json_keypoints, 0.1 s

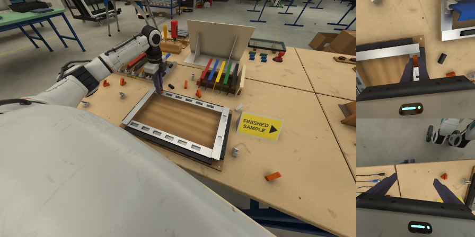R 390 -350 168, 0 0 -100, 0 100 0, 128. L 513 434 53, 1 1 -100, 97 22 1, 15. Base. Head 35 52. Camera 132 43 476, 51 35 -79, 57 -82 0
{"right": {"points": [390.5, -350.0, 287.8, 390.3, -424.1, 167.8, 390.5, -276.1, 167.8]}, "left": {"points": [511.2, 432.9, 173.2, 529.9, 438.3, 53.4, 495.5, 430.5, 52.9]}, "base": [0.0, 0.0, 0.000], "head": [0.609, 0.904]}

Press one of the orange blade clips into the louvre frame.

{"right": {"points": [390.4, -350.1, 287.6, 390.3, -424.2, 167.6, 390.4, -276.2, 167.6]}, "left": {"points": [511.5, 433.2, 175.2, 522.9, 436.9, 55.4, 502.7, 432.3, 55.1]}}
